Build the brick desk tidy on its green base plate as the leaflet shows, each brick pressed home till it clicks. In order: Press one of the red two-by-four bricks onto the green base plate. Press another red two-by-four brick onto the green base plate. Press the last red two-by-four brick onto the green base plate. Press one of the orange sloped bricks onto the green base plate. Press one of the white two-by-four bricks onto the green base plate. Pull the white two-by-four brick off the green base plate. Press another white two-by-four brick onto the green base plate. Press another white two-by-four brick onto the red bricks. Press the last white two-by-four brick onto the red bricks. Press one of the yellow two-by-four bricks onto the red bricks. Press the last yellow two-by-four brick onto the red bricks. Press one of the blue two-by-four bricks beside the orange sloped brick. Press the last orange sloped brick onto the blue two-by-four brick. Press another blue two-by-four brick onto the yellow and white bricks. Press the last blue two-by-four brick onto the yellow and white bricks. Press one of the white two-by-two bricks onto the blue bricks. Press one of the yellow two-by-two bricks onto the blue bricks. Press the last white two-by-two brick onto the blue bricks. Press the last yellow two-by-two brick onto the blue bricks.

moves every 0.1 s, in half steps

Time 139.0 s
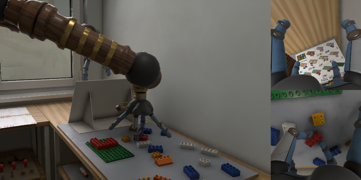C510 R509605554500600500532500595034t500474679i646500657m500527679r354500658e505516451 L441551690520597485560500580195t500610679i610500679m500390679r390500679e438486596

R499496498t500505500m500496500
R499492498t500505500m500496500
R499474496m500495500
R494454496499496498500t500505497i499500501m500492496
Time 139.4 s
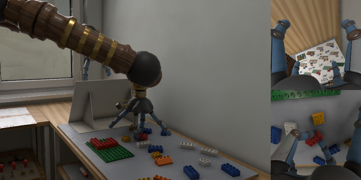C510 R509601554500600500532500595028t500478680i646500658m500525680r354500658e505515450 L441551690520597485560500580195t500610679i610500679m500390679r390500679e438486596

R471440489500482500500t500514491i495500504m500478487r504500503
R441436483500468500500t500520487i493500506m500470481r508500507e513470489
R421454475500456500500i492500506m500473483r508500506e511476488
R408478469498448501500t500522487i492500506m500469480r508500506e507488489
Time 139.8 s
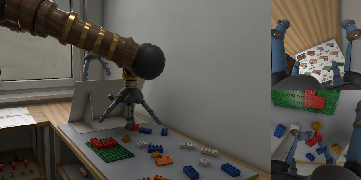C510 R495590550501600501505499600025t500479678i638500664m500524678r362500664e508509447 L441551690520597485560500580195t500610679i610500679m500390679r390500679e438486596

R404494468498444501500t500523486i492500506m500467478r508500506e504494494
R405500470498444501500t500523485i492500505m500466477r508500505e502494499
R405506470499444503500i492500505r508500505e499498504
R406514470499446503500i492500505r508500505e499502509
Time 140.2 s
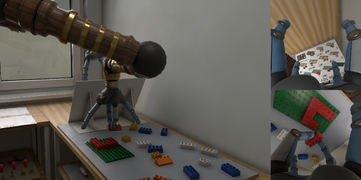C510 R474591543501600501463500593025t500479678i628500670m500523678r372500671e509508445 L441551690520597485560500580195t500610679i610500679m500390679r390500679e438486596

R430528476498462501500t500524485i492500505m500465476r508500505e495512510
R459536487500478500500i491500505r509500505e493516509
R483526493501490502500
hold
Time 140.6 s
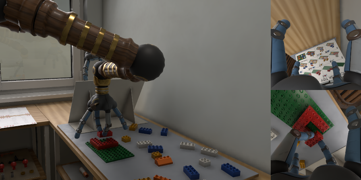C510 R466597541501600500449500586025t500479678i619500676m500523678r381500676e508510447 L441551690520597485560500580195t500610679i610500679m500390679r390500679e438486596

Ri497500501m500464475r503500501
R497498499
Ri497500501r502500501
hold
R499506496
